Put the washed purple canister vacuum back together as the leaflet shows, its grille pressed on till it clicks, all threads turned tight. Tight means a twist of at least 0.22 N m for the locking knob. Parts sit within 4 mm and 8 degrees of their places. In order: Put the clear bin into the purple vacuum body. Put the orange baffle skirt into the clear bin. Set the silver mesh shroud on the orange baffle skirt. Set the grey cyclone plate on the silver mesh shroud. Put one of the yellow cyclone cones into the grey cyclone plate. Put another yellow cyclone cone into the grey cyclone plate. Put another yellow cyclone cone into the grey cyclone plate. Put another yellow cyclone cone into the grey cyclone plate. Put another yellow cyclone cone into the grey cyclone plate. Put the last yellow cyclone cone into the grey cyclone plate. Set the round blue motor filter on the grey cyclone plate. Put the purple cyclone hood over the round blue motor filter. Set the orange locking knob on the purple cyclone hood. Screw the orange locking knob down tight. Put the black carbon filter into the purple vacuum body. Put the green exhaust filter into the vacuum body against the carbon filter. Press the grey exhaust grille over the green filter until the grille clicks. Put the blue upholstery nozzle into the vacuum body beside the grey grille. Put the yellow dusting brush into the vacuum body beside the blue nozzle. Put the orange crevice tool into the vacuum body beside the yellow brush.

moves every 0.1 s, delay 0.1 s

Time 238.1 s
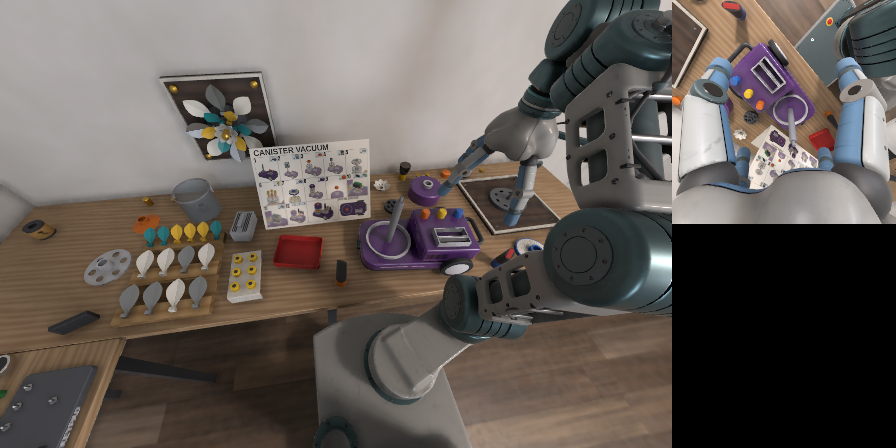C552 R580583345500600500401500485160t500407658i593500658m500593658r407500658e571549280 E492552

hold
R500497500
R500491500e500491500
R500483500e500482500
R500476500e500477501
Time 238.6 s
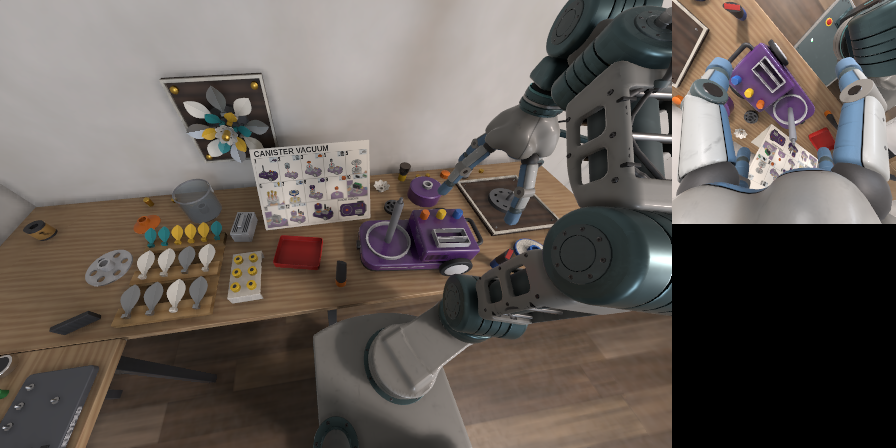C552 R580583345500600500401500485160t500407658i593500658m500593658r407500658e571549280 E492552

R500473500e500478502
R500476500e500478501
R500478500e500478500
R500481500e500478499
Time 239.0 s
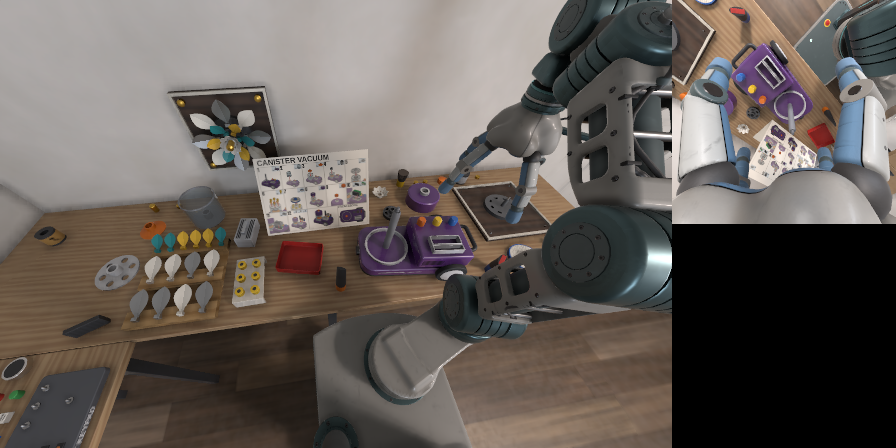C552 R580581345500600500401500486160t500407658i593500658m500593658r407500658e571549281 E492552

R500488500e500481497
hold
hold
hold
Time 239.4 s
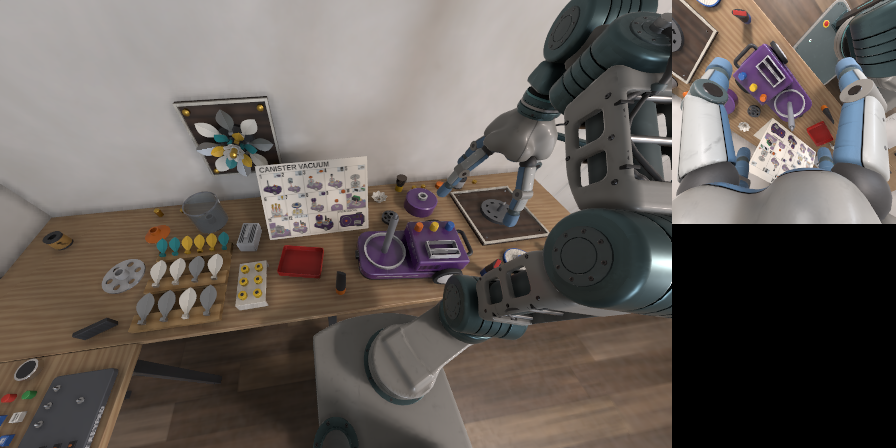C552 R580584345500600500401500485160t500407658i593500658m500593658r407500658e571549280 E492552

hold
R500499500
B500500501
B498500507
B495500515
B492500524
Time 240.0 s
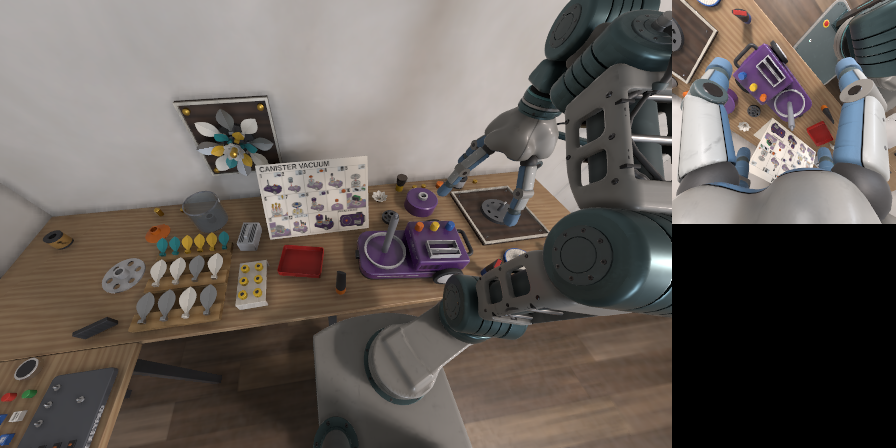C552 R580583345500600500401500486160t500407658i593500658m500593658r407500658e571549280 E492552

R499499500 B489500531
B487500539
B485499546
B483499553
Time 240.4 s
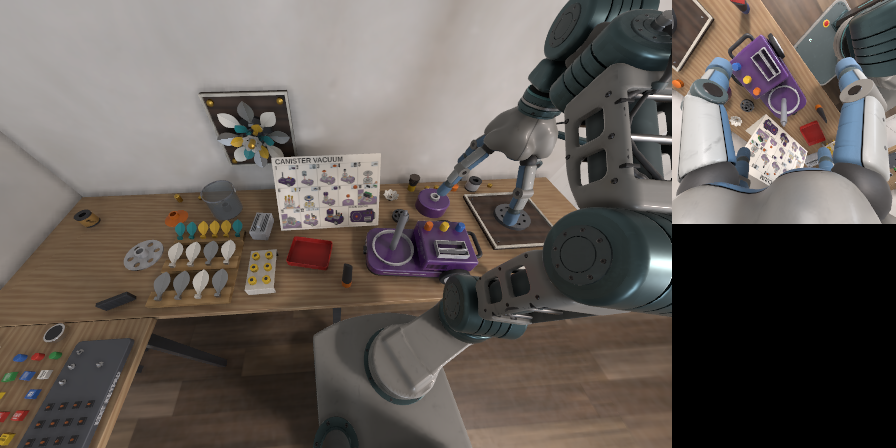C552 R580583345500600500401500486160t500407658i593500658m500593658r407500658e570549280 E492552

B480499558
B478499563
R499500499 B477498568
R499500500 B476498573
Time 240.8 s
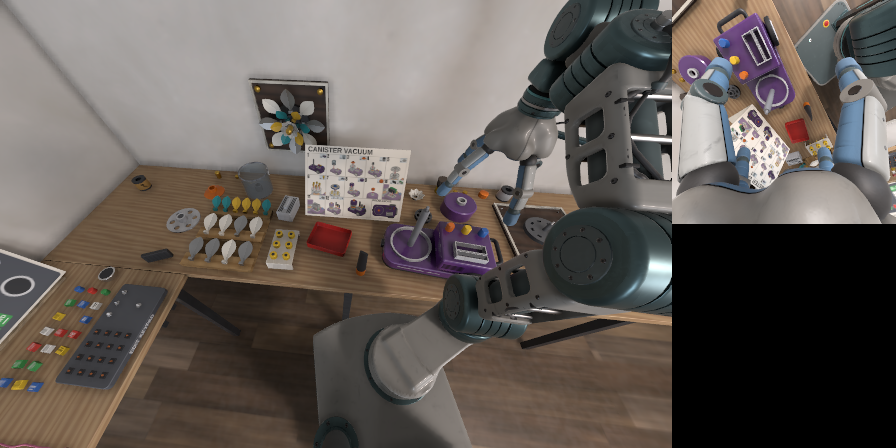C552 R580583345500600500401500486160t500407658i593500658m500593658r407500658e570549280 E492552

B475498576
B473498578
B472498580
B472498582
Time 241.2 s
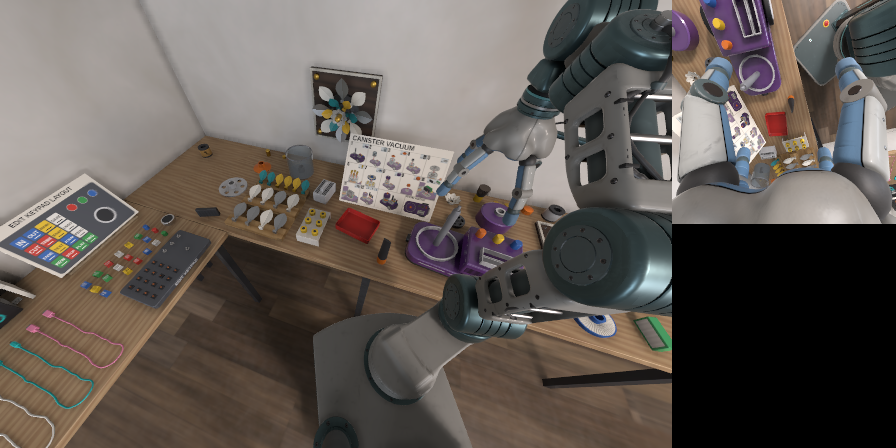C552 R580583345500600500401500486160t500407658i593500658m500593658r407500658e570549279 E492552

B473498582
B473498582
B473498580
B473498578
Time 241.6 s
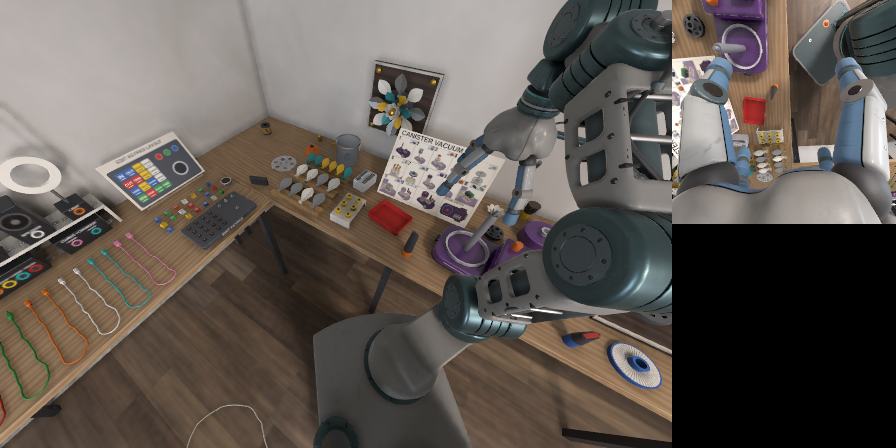C552 R580583345500600500401500486160t500407658i593500658m500593658r407500658e570549280 E492552

B474498575
B476498572
B477498567
B479498562
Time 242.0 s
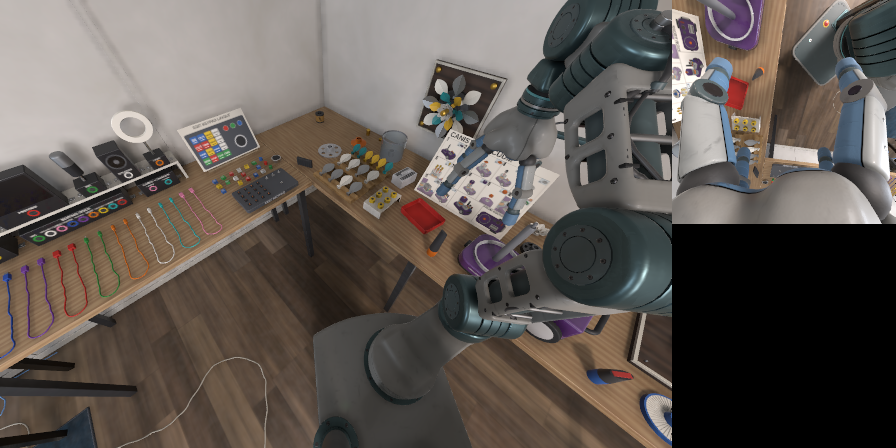C552 R580583345500600500401500486160t500407658i593500658m500593658r407500658e570549280 E492552

B481498556
B483498550
B485499543
B488499536
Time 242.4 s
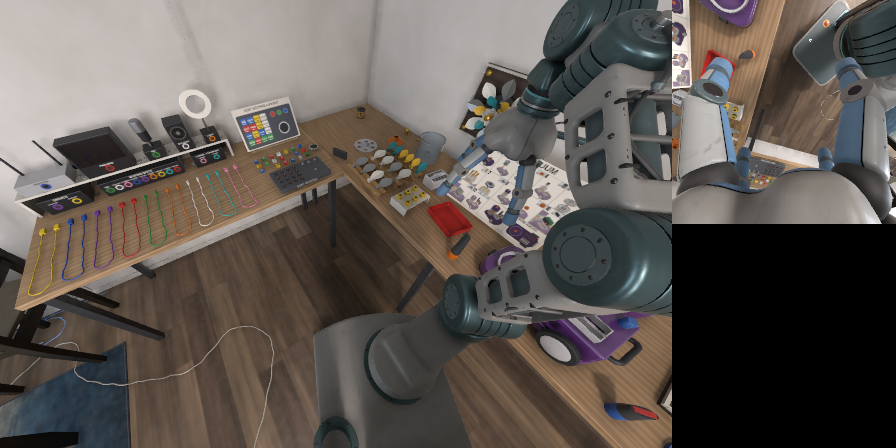C552 R580583345500600500401500486160t500407658i593500658m500593658r407500658e571549280 E492552

R501500500 B490499529
B492499522
B495499514
R501500500 B499499507
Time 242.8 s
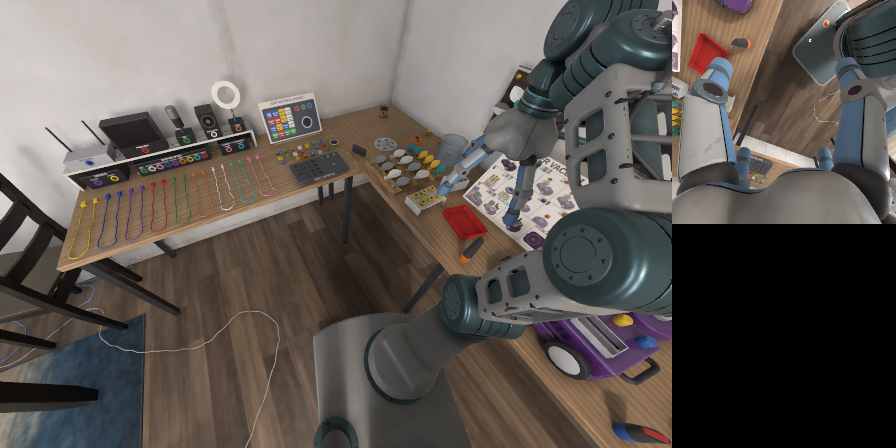C552 R580583345500600500401500485160t500407658i593500658m500593658r407500658e571549280 E492552

B504499503
B510499502
B517499503
B525499505
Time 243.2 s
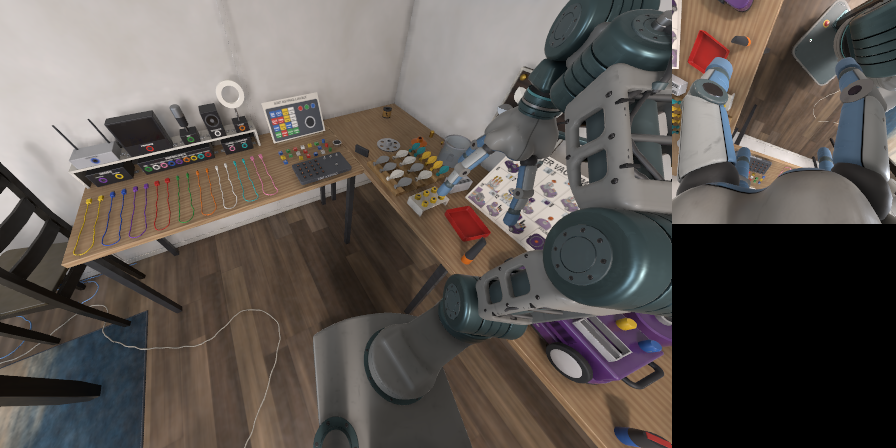C552 R580583345500600500401500486160t500407658i593500658m500593658r407500658e571549281 E492552

B533500508
B539500510
B545500509
B551500509
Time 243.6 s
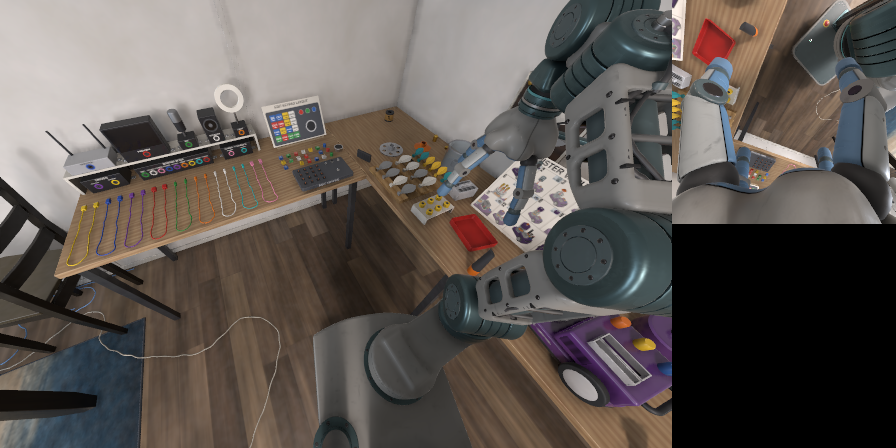C552 R580583345500600500401500486160t500407658i593500658m500593658r407500658e570549283 E492552

B556501510
B560501511
B564501509
B567501508
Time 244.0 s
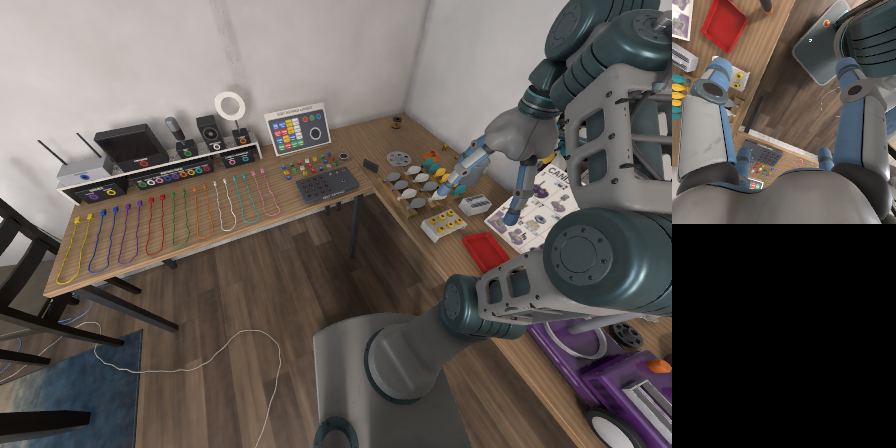C552 R580583345500600500401500486160t500407658i593500658m500593658r407500658e570549284 E492552

B569501509
B571502508
B572502508
B571501506
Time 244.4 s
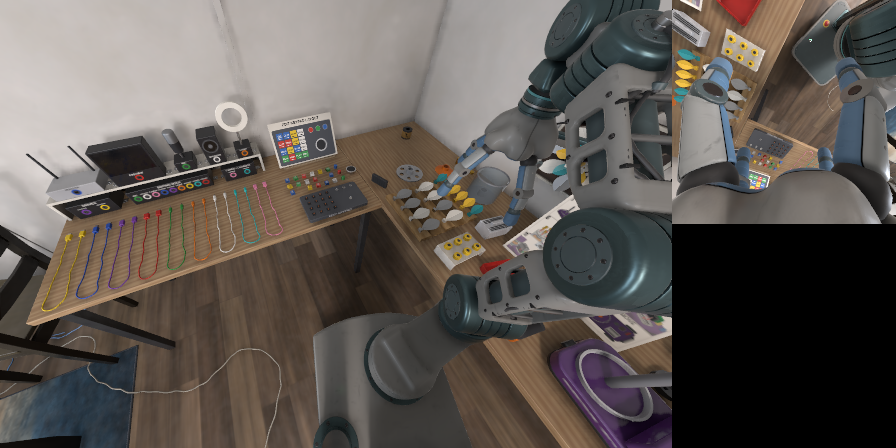C552 R580583345500600500401500486160t500407658i593500658m500593658r407500658e570549284 E492552

B570501504
B568501505
B565501505
B561501503
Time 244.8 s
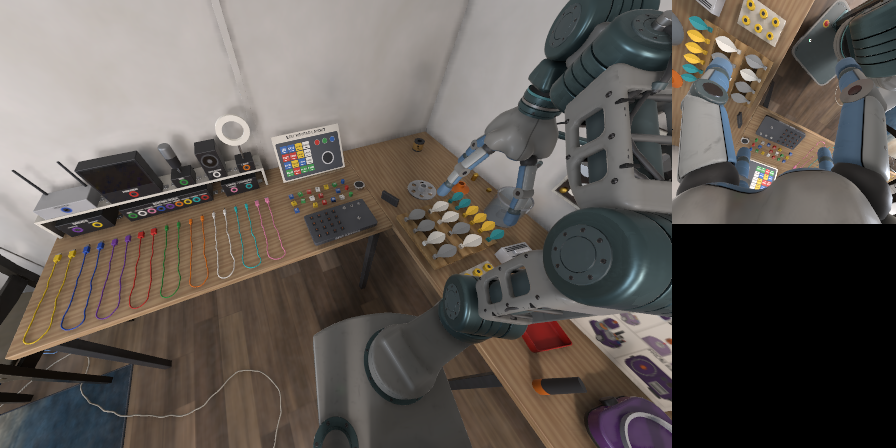C552 R580583345500600500401500486160t500407658i593500658m500593658r407500658e570549283 E492552

B557501503
R500500499 B552501502
B547501502
B541501501
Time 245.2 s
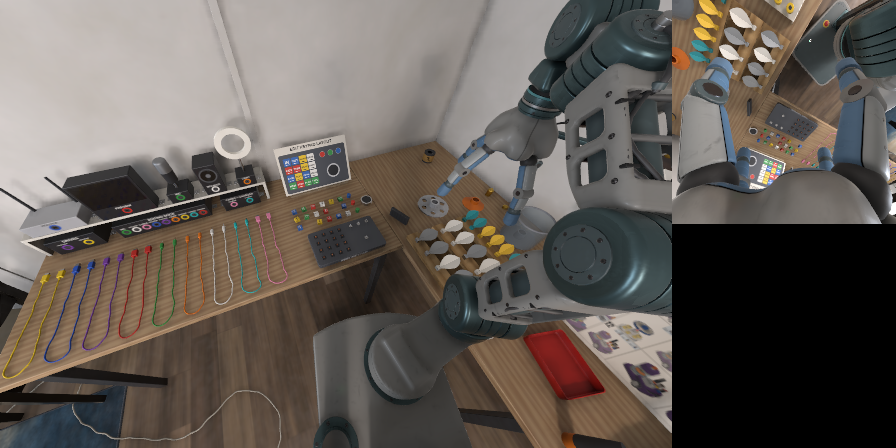C552 R580583345500600500401500486160t500407658i593500658m500593658r407500658e570549282 E492552

B534501501
B527501500
B520501500
B512501499
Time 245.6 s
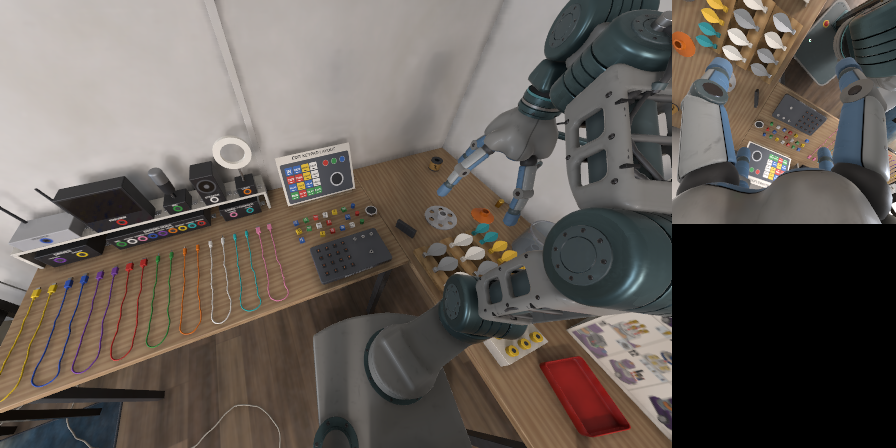C552 R580583345500600500401500486160t500407658i593500658m500593658r407500658e571549281 E492552

hold
B501501497
B500501493
B500501486
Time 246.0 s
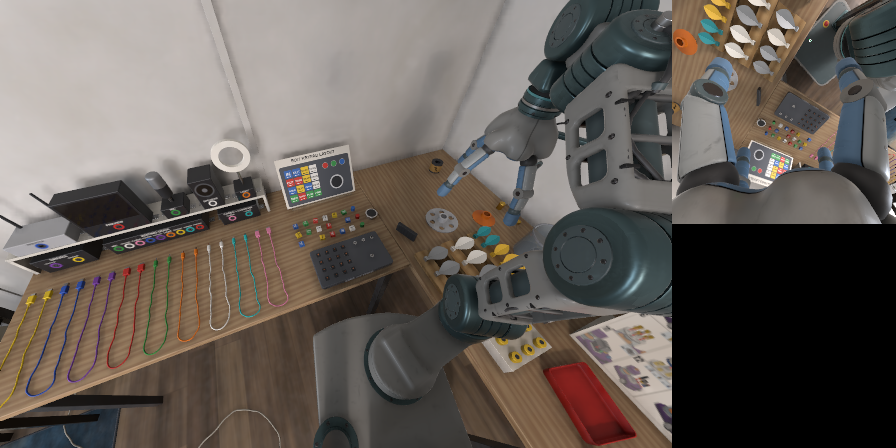C552 R580583345500600500401500486160t500407658i593500658m500593658r407500658e571549280 E492552

B500501479
B500500473
B500500467
B500500461
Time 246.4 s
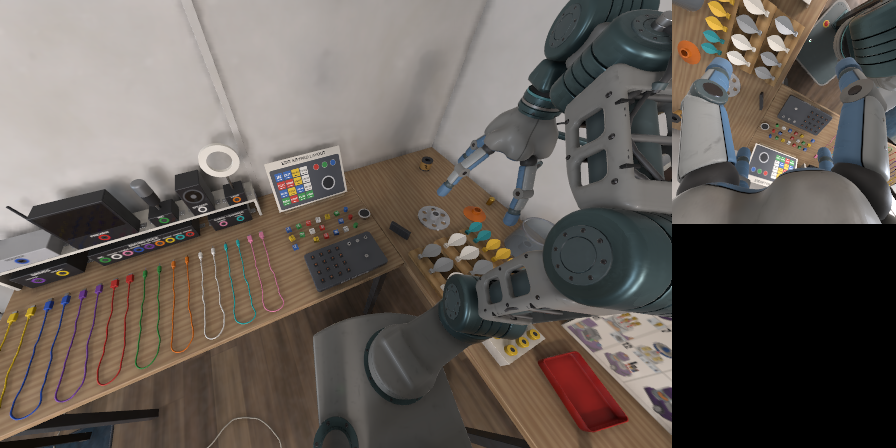C552 R580583345500600500401500486160t500407658i593500658m500593658r407500658e571549279 E492552

B500500455
B500500450
R501500500 B500500446
B500500442
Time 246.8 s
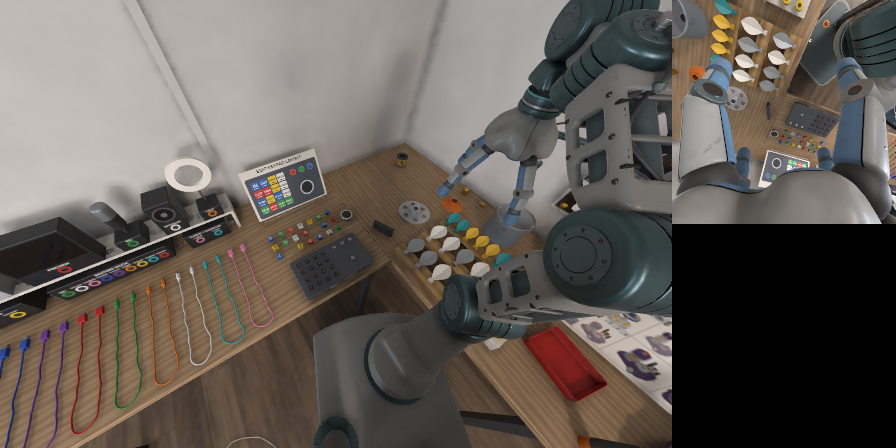C552 R580583345500600500401500485160t500407658i593500658m500593658r407500658e571549279 E492552

B500500437
B500501432
R500500499 B501501429
B501501426
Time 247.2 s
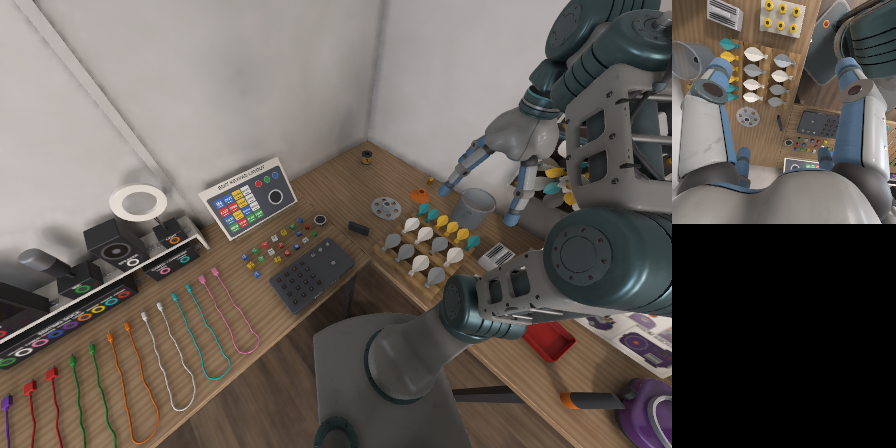C552 R580583345500600500401500486160t500407658i593500658m500593658r407500658e571549279 E492552

B500501422
B500501419
B500501418
B501501417
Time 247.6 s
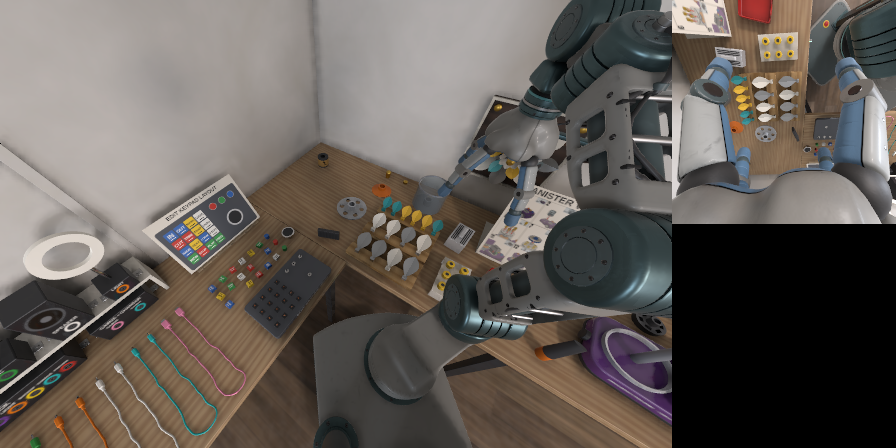C552 R580583344500600500401500486160t500407658i593500658m500593658r407500658e571549279 E492552

B501501416
B501501415
B500501414
B501501415
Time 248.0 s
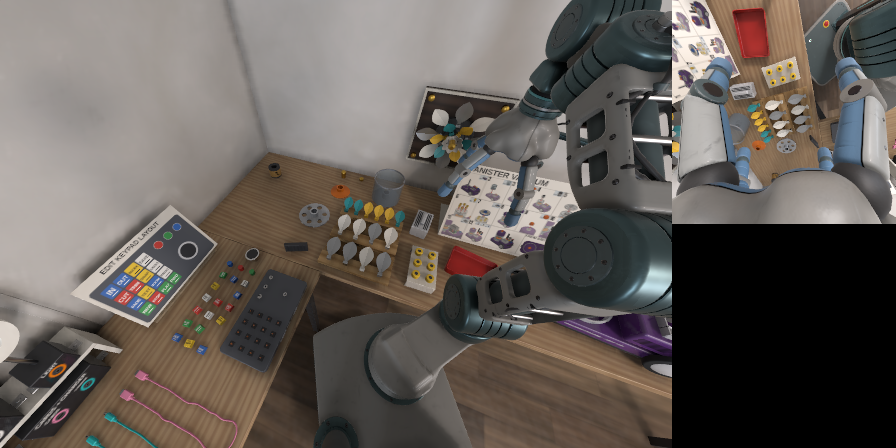C552 R580583344500600500401500486160t500407658i593500658m500593658r407500658e572549279 E492552

B501501416
B501501417
B501501418
B501501421
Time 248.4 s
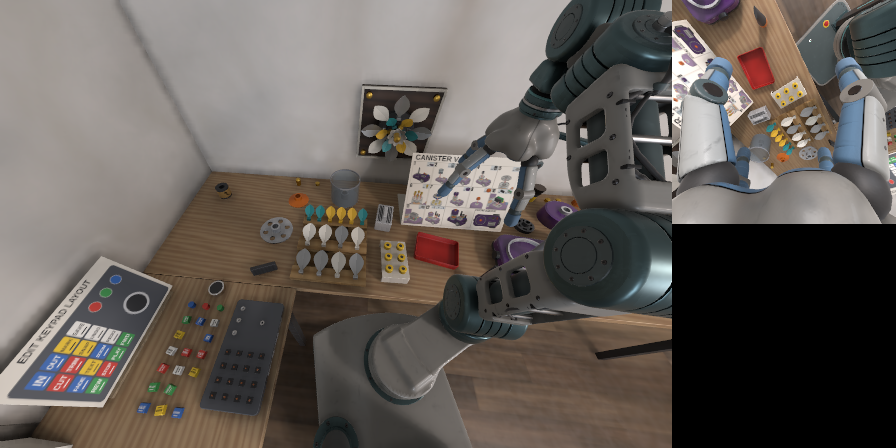C552 R580583344500600500401500486160t500407658i593500658m500593658r407500658e572549279 E492552

B501501423
B501501427
B501501430
B501501434
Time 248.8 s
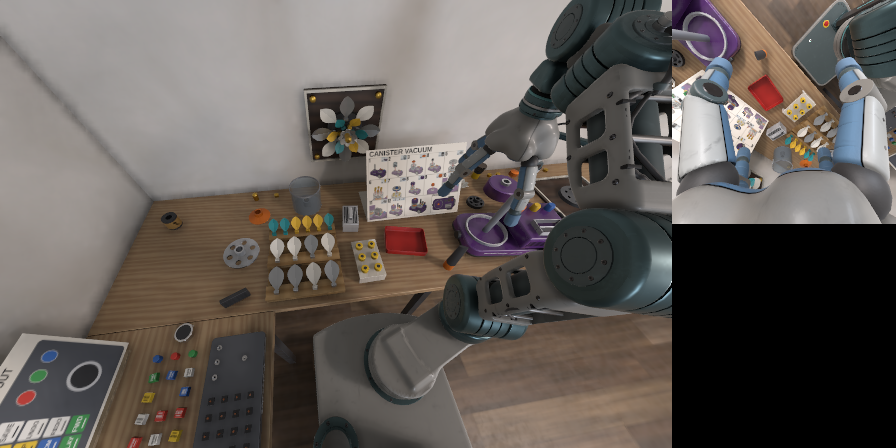C552 R580583344500600500401500486160t500407658i593500658m500593658r407500658e571549279 E492552

B501501438
B501501443
B501501448
B501501453
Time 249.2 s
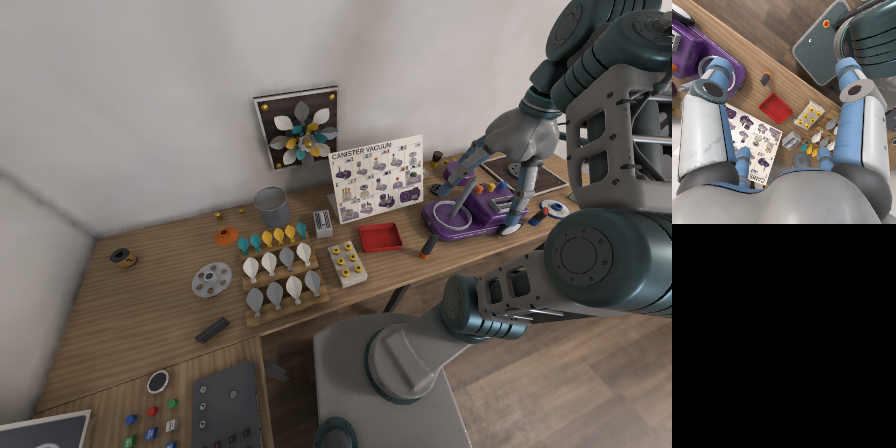C552 R580583344500600500401500486160t500407658i593500658m500593658r407500658e571549279 E492552

B500501458
B500501464
R499499500 B501501470
B501501476
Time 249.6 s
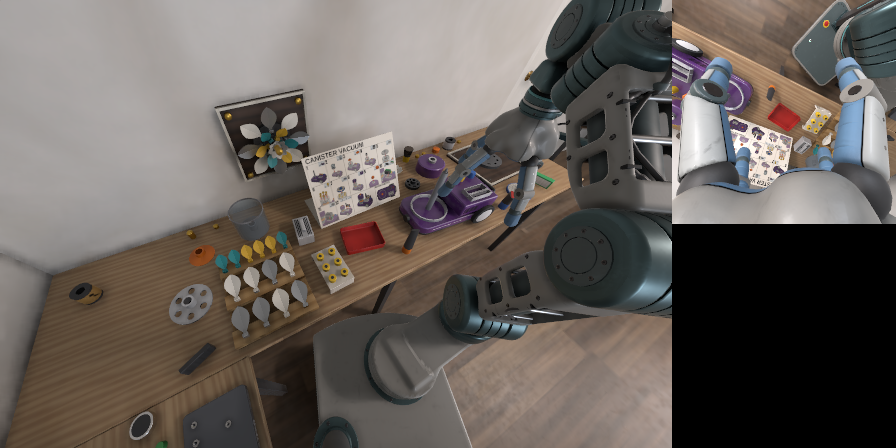C552 R580583344500600500401500486160t500407658i593500658m500593658r407500658e571549280 E492552

B501501481
B500501487
B500501493
B505501499
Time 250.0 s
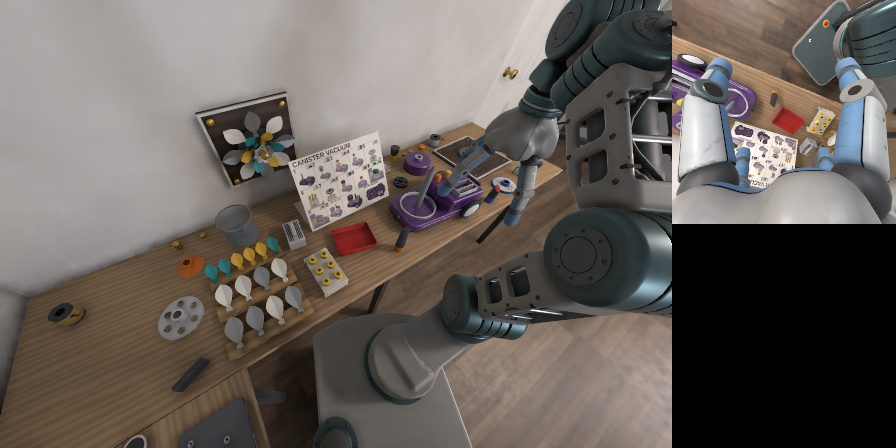C552 R580583344500600500401500486160t500407658i593500658m500593658r407500658e571549280 E492552

B519501501
R499501503 B533501498
B542500489
B541500487
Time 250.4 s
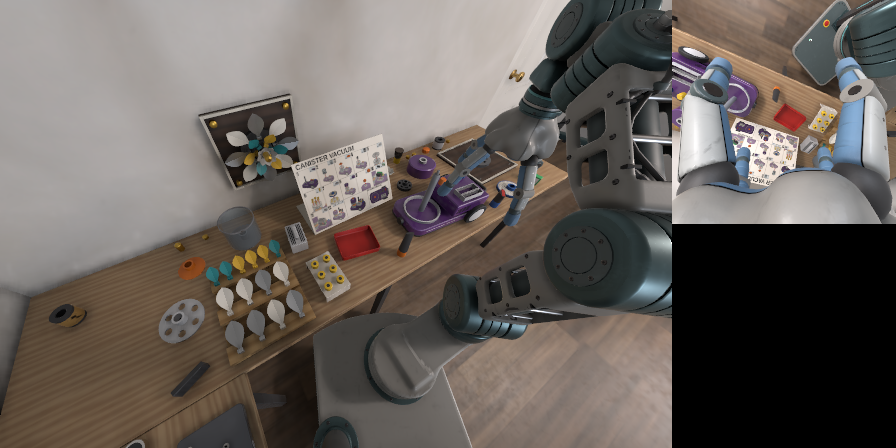C552 R580583345500600500401500485160t500407658i593500658m500593658r407500658e571549282 E492552

B531500487
B514500488
hold
hold
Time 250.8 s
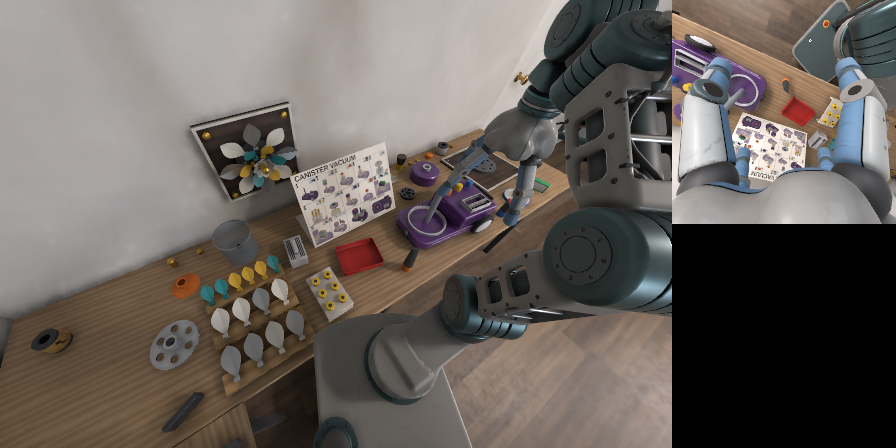C552 R580583344500600500401500486160t500407658i593500658m500593658r407500658e571549279 E492552

hold
hold
hold
hold
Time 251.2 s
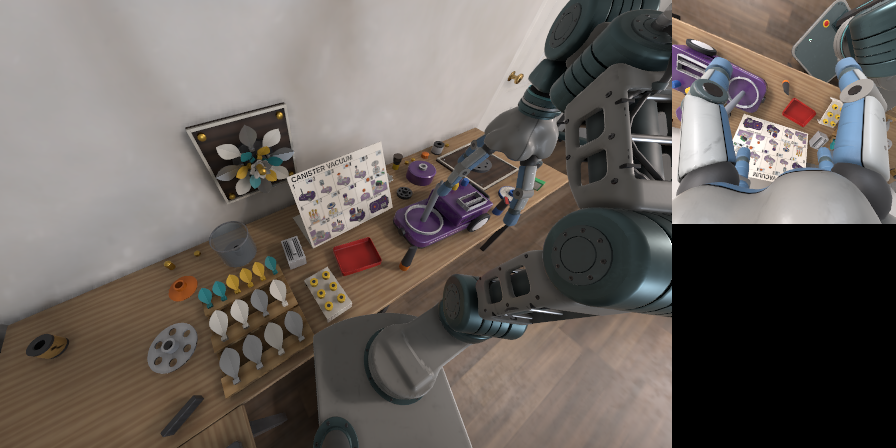C552 R580583345500600500401500485160t500407658i593500658m500593658r407500658e571549280 E492552

hold
hold
hold
R493501504t500504500i496500500m500496500r504500500
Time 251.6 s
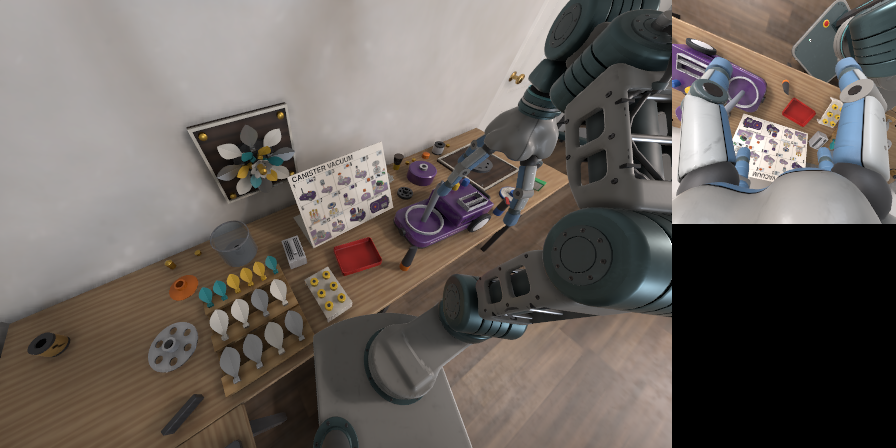C552 R580583345500600500401500486160t500407658i593500658m500593658r407500658e571549280 E492552

R485503508t500505500i495500500m500495500r505500500
R471508515t500505500
R460514520500501500500t500504500i496500500m500496500r504500500
R449519523500503500500t500505501i493500502m500493502r507500502
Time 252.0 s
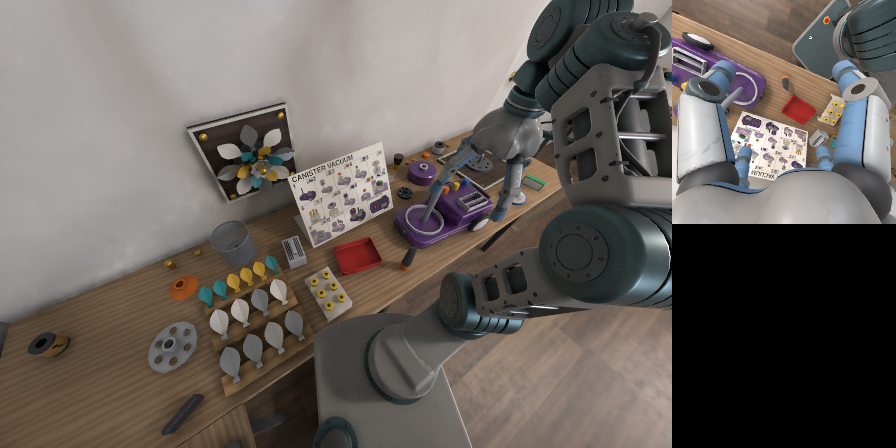C552 R572585349500600500401500486157t500412658i588500658m500588658r412500658e570549284 E492552

R443521522500504500500t500516504i474500505m500474505r526500505
R440522519500506501500t500505501i493500502m500493502r507500502
R439522516500507501500t500512501i481500502m500481502r519500502
R439522513500508501500t500491497i513500496m500513496r487500496
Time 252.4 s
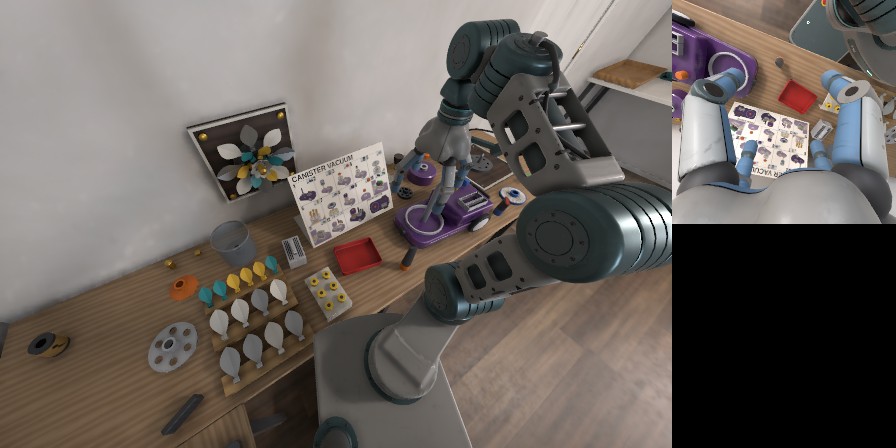C552 R548594358500600500400500493132t500423660i573500661m500573661r427500661e566549292 E492552

R438522510501510501500
R437522507501511500500
R437522505500510500500
R437522503501510500500
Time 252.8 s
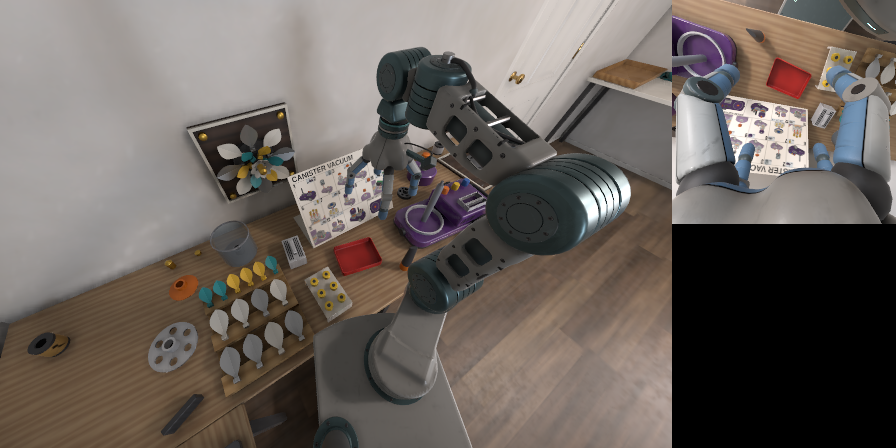C552 R522604361500600499400500507150t500415658i584500658m500584658r416500658e558548303 E492552

R437522500501510500500
R438522498500511501500
R438523497500511501500
R437523496500511501500
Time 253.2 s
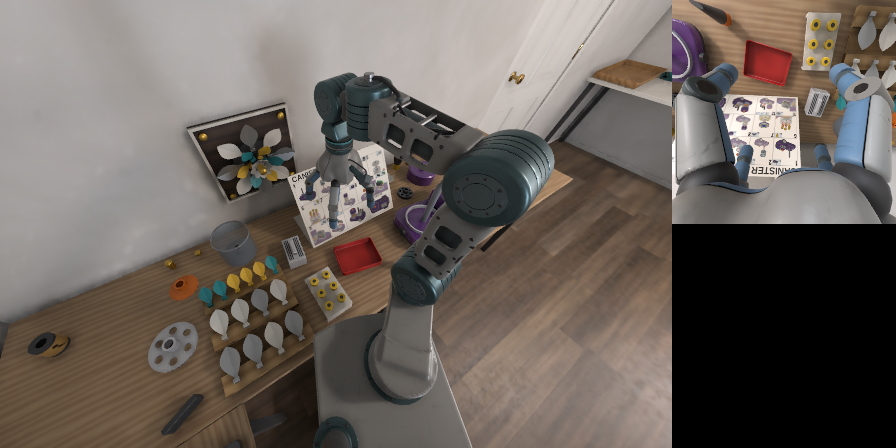C552 R495614361501600500403501523151t500415657i585500658m500585658r415500658e544548312 E492552

R437523495501510501500
R438523495501510501500
R438523495500511501500
R438523495500511501500
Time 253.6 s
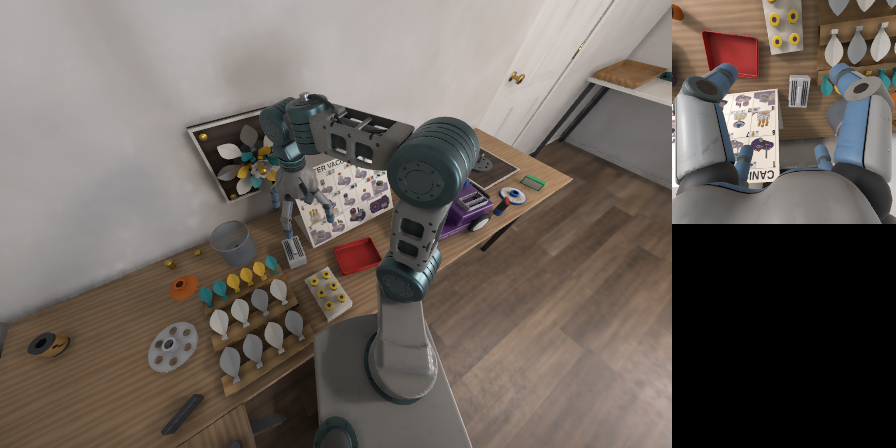C552 R469623359501600500407501537152t500415657i585500658m500585658r415500658e525549320 E492552

R437523496500510501500
R437523498500510501500
R438523501500509501500e447520514
R438523506501508502500
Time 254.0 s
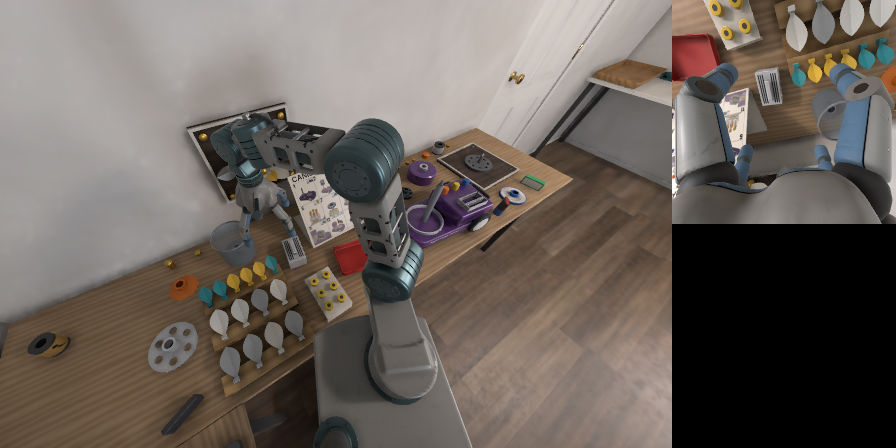C552 R443633357502600499414502551152t500415657i585500658m500585658r415500658e502556325 E492552

R439523510501507502500
R439523515501505501500
R442524519500504501500
R452522522
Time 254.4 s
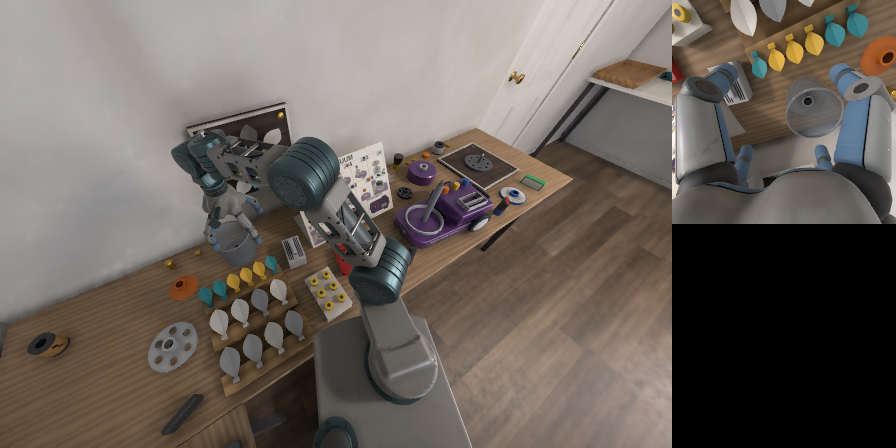C552 R417643361501600500419501558152t500415657i585500658m500585658r415500658e477569330 E492552

R463518522
R477516516
R490515509501500501500
R498509505
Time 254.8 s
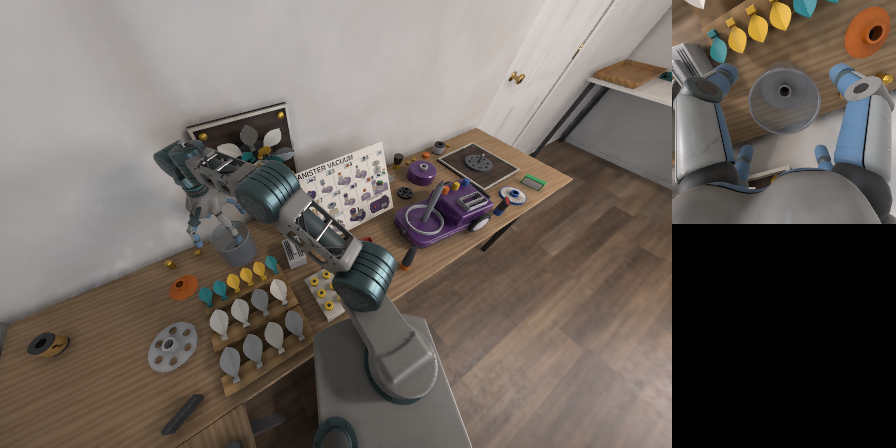C552 R403651367501600499420501560152t500415657i585500658m500585658r415500658e466580334 E492552

R501503503
R500501502
hold
hold
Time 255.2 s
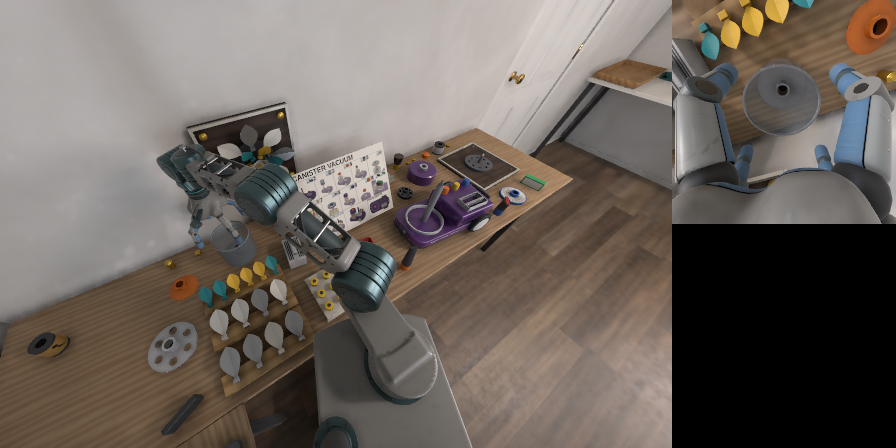C552 R403653368500600500420500560152t500415657i585500658m500585658r415500658e465580334 E492552

hold
R501507500
R502515501
R502523501
R502525502
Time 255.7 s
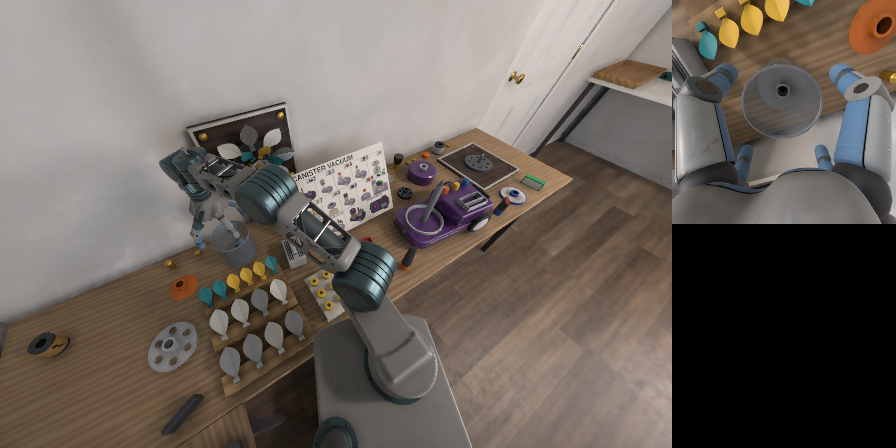C552 R403657369500600500420500560152t500415657i585500658m500585658r415500658e465581334 E492552

R501522501
R501515501
R501507500
hold
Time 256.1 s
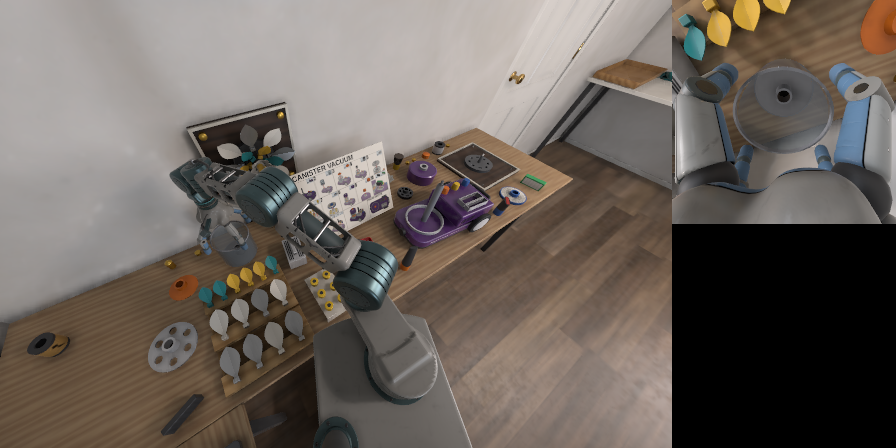C552 R404665369500600500420500560152t500415657i585500658m500585658r415500658e465583335 E492552

hold
Rt500505500i495500500m500495500r505500500
hold
Rt500505500
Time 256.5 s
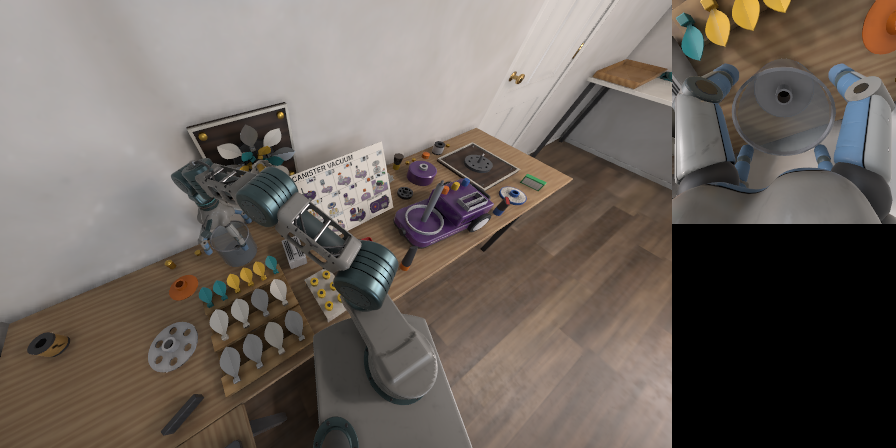C552 R404665369500600500420500560144t500418658i582500658m500582658r418500658e465583335 E492552

Rt500505500i496500500m500496500r504500500
Rt500505500i496500500m500496500r504500500
Rt500505500i496500500m500496500r504500500
Rt500505500i496500500m500496500r504500500
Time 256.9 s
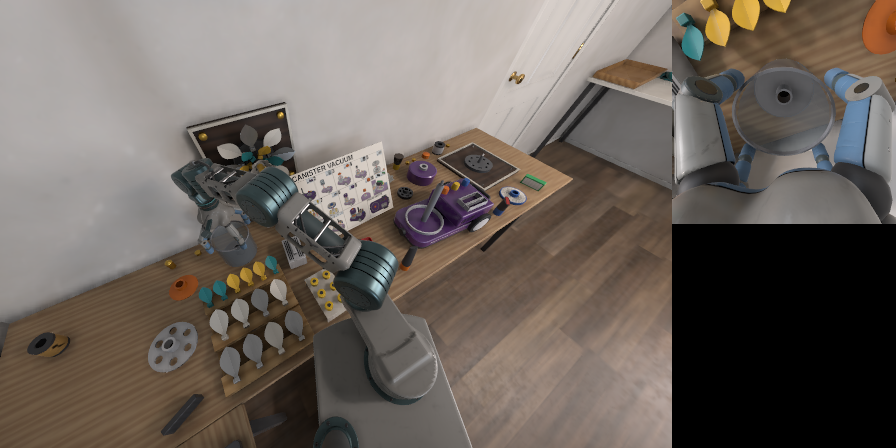C552 R404665369500600500420500560132t500425657i576500658m500576658r424500658e465583335 E492552

Rt500501500i496500500m500496500r504500500
Rt500499500i496500500m500496500r504500500
R500500500i501500500m500501500r504500500
Rt500503500i497500500m500497500r503500500
Rt500508501i489500501m500489501r510500501
Rt500513501i480500501m500481501r518500501
Rt500514501i478500501m500478501r522500501
R500499500
R502492499
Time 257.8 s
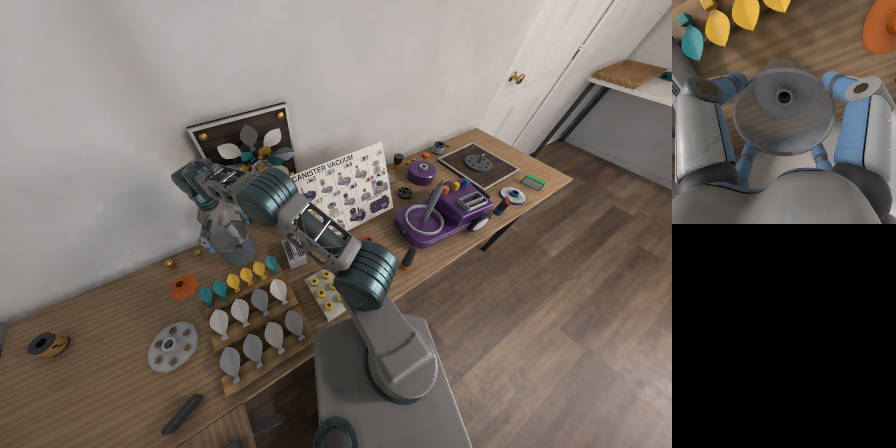C552 R404665369500600500420500560127t500427658i574500658m500573658r428500658e465583335 E492552

R506484498
R518472495
R529463491
R539457489
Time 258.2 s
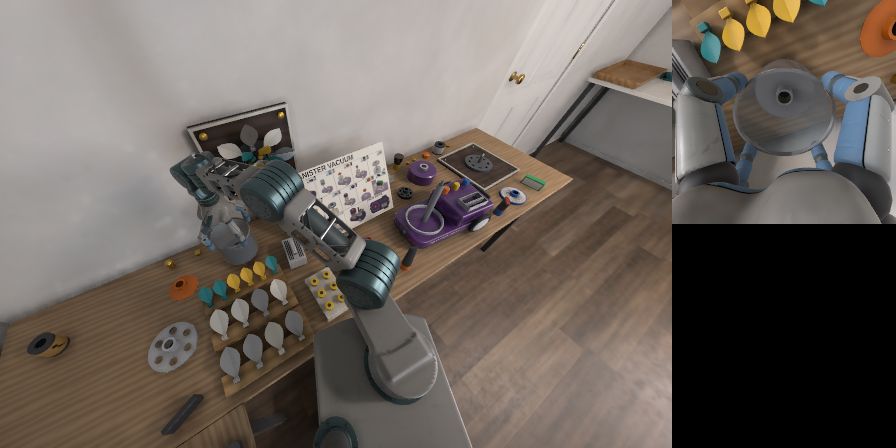C552 R410655367500600500420500560127t500427658i574500658m500573658r428500658e473574333 E492552

R544455487
R549456487e550467489
R552459487e553471489
R555463489
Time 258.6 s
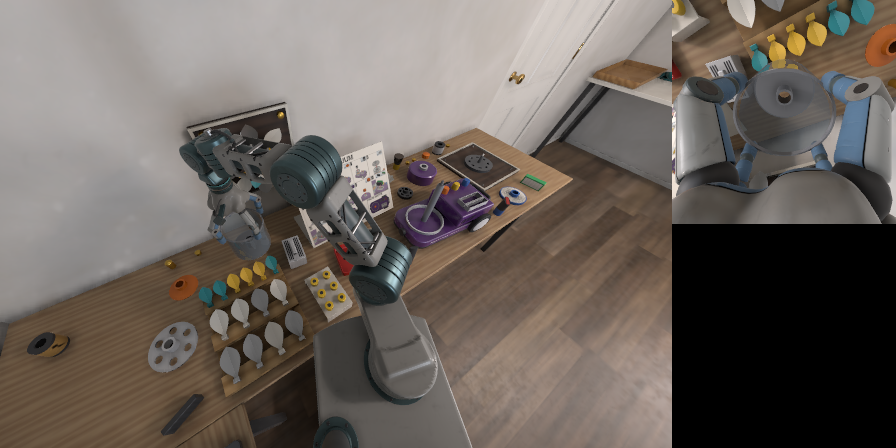C552 R430638362500600501420499560127t500427658i574500658m500573658r428500658e493560328 E492552

R556465490
R557466491
R558467492
R559468494
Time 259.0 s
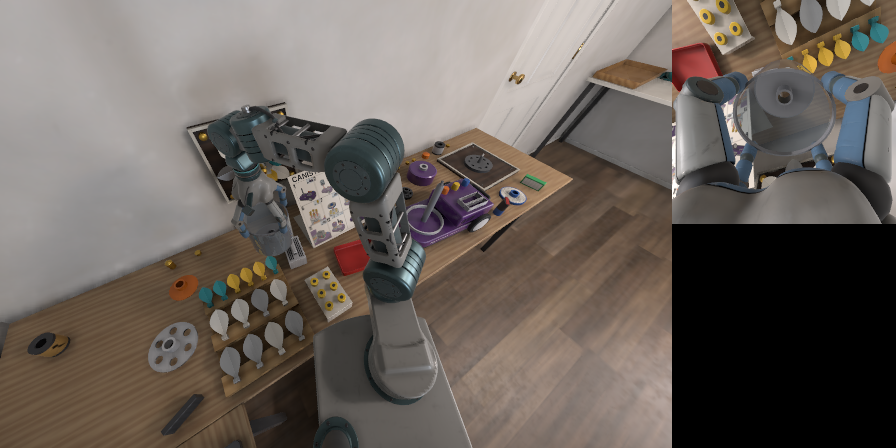C552 R454624358499600500420499560127t500427658i574500658m500573658r428500658e516551322 E492552

R559470496
R559470498
R560471501
R561472503
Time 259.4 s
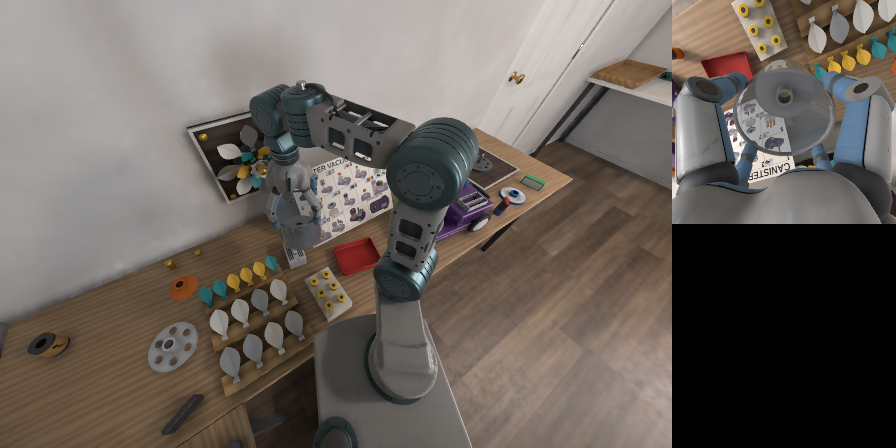C552 R478612357499600500420499560127t500427658i574500658m500573658r428500658e537548314 E492552

R561474505
R562476507
R562477509
R562479511
